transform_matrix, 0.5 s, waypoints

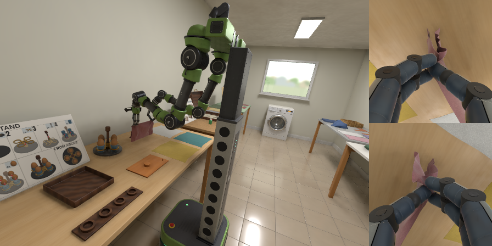R 570 -100 980, 1 0 -100, -84 -54 -1, 0, tips 0 -8 146, 12 2 147, -12 3 147. L 568 121 980, 1 0 -100, 85 -53 1, 0, tips 0 6 145, 12 -1 146, -12 -3 147. Base. Camera -323 1123 1381, 41 -87 -26, -89 -45 11
right matrix: 0.540 -0.841 0.007 0.570 -0.841 -0.540 -0.001 -0.100 0.004 -0.005 -1.000 0.980; gripper: 0.000; thumb: 0.000 -0.008 0.146; index: 0.012 0.002 0.147; middle: -0.012 0.003 0.147
left matrix: 0.526 0.850 0.011 0.568 0.850 -0.526 0.000 0.121 0.006 0.010 -1.000 0.980; gripper: 0.000; thumb: 0.000 0.006 0.145; index: 0.012 -0.001 0.146; middle: -0.012 -0.003 0.147
base: 0.000 0.000 0.000

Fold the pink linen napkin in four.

right matrix: 0.560 -0.823 0.093 0.551 -0.827 -0.562 -0.001 -0.102 0.053 -0.076 -0.996 0.955; thumb: 0.000 0.017 0.131; index: 0.012 -0.017 0.136; middle: -0.012 -0.017 0.137
left matrix: 0.545 0.832 0.101 0.549 0.836 -0.548 0.006 0.122 0.060 0.081 -0.995 0.956; thumb: 0.000 -0.017 0.131; index: 0.012 0.016 0.137; middle: -0.012 0.016 0.137
